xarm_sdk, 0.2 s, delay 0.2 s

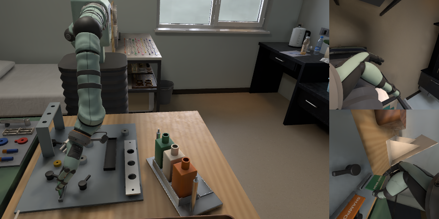R -60 -834 950, -57 -1 -82, 1 -100 0, 30, tips 13 10 105, 13 69 106, 5 37 57. L 145 240 812, 82 -57 -10, -7 -27 96, 81, tips 13 10 103, 18 -89 104, 3 -90 105. Base. Camera 134 -1382 1469, 16 87 -47, 99 -16 4
right.set_servo_cartesian([-59.8, -833.9, 949.8, 179.8, 34.8, 0.3])
right.set_gripper_position(318)
right.move_thumb(13.1, 10.2, 104.6)
right.move_index(12.7, 69.1, 105.5)
right.move_middle(5.3, 36.7, 57.5)
left.set_servo_cartesian([145.0, 239.5, 811.7, 95.8, -14.9, 53.8])
left.set_gripper_position(850)
left.move_thumb(12.7, 10.3, 103.3)
left.move_index(17.8, -89.0, 104.3)
left.move_middle(3.5, -89.5, 105.2)
base.move(0.0, 0.0, 0.0)

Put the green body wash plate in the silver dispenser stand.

right.set_servo_cartesian([-59.8, -834.0, 1023.1, 179.9, 34.9, 0.3])
right.set_gripper_position(162)
right.move_thumb(14.0, 28.0, 102.4)
right.move_index(14.1, 51.7, 103.4)
right.move_middle(5.3, 36.7, 53.9)
left.set_servo_cartesian([145.0, 239.6, 811.7, 95.7, -14.9, 53.8])
base.move(-0.1, 0.1, 0.0)
